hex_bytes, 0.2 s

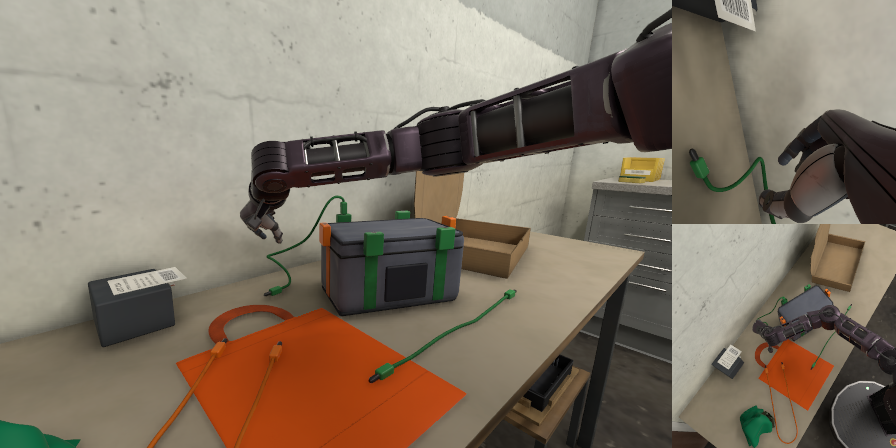R -131 176 647, 29 81 51, -84 -3 54, 17, tips 13 19 104, 12 60 106, 5 36 62, -8 34 56, -18 33 50. Base. Camera 314, 0 22 97, 100 -1 0

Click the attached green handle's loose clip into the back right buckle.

800800800800800800CA4800800800800800800800800800800800800800800800A269A275D
